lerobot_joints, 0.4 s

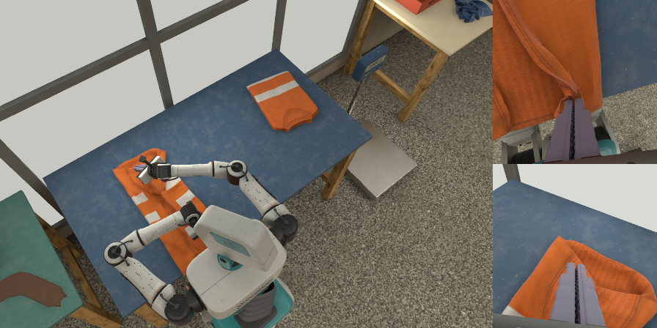R joints 87 4 -87 60 -127 54 48, 729 56 117, 71 24 -66, 32 -95 -1, 2. L joints 87 17 -86 117 -79 79 96, 257 -42 57, -25 -22 -94, -2 -97 23, 2. Torso joints 271. Base. Camera -229 217 1684, 37 -32 -87, -62 -79 3
{"right_j1.pos": 87.4, "right_j2.pos": 4.2, "right_j3.pos": -86.9, "right_j4.pos": 60.1, "right_j5.pos": -127.4, "right_j6.pos": 54.0, "right_j7.pos": 48.1, "right_grip.pos": 2, "left_j1.pos": 86.8, "left_j2.pos": 17.2, "left_j3.pos": -86.1, "left_j4.pos": 117.0, "left_j5.pos": -79.2, "left_j6.pos": 78.8, "left_j7.pos": 96.1, "left_grip.pos": 2, "t1.pos": 271.1, "forward.pos": 0.0, "left.pos": 0.0, "turn_left.pos": 0.0}

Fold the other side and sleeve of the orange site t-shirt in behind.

{"right_j1.pos": 90.4, "right_j2.pos": 8.3, "right_j3.pos": -85.1, "right_j4.pos": 63.8, "right_j5.pos": -124.5, "right_j6.pos": 58.2, "right_j7.pos": 47.1, "right_grip.pos": 0, "left_j1.pos": 88.1, "left_j2.pos": 14.8, "left_j3.pos": -84.9, "left_j4.pos": 114.7, "left_j5.pos": -76.9, "left_j6.pos": 79.7, "left_j7.pos": 99.1, "left_grip.pos": 1, "t1.pos": 271.1, "forward.pos": 0.2, "left.pos": 0.0, "turn_left.pos": 0.0}
